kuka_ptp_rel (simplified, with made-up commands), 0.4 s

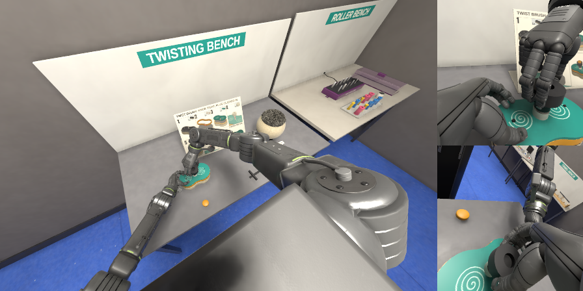R joints 51 20 -71 47 99 -73 -104, 501 -118 107, 0 0 -100, -44 90 0, 49, tips 13 6 104, 20 68 106, 6 68 106, -8 34 55, -18 33 50. L joints 20 9 -53 62 5 -9 73, 501 -66 67, 9 -70 -70, -99 -3 -10, 41, tips 14 -12 104, 20 -67 105, 5 -66 105, -8 -34 56, -17 -33 50. Torso joints 926. Base. Head -31 52. Camera 115 -39 790, 53 -32 -79, -52 -85 0

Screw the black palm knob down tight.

R: PTP_REL {A1 -7.19, A2 13.69, A3 -1.12, A4 25.86, A5 -13.03, A6 29.97, A7 51.85}
R: GRIP(31.2)
R: SET_thumb({thumb_x 0.7, thumb_y 18.6, thumb_z -2.0})
R: SET_index({index_x -0.6, index_y -5.0, index_z -0.9})
R: SET_middle({middle_x -0.9, middle_y -5.2, middle_z -1.8})
R: SET_ring({ring_x 0.0, ring_y 0.0, ring_z -3.0})
R: SET_little({little_x 0.8, little_y 0.0, little_z -2.1})
L: PTP_REL {A1 0.06, A2 -0.06, A3 -0.03, A4 -0.20, A5 0.03, A6 0.10, A7 0.00}
L: GRIP(37.4)
L: SET_thumb({thumb_x -1.0, thumb_y -0.1, thumb_z 0.0})
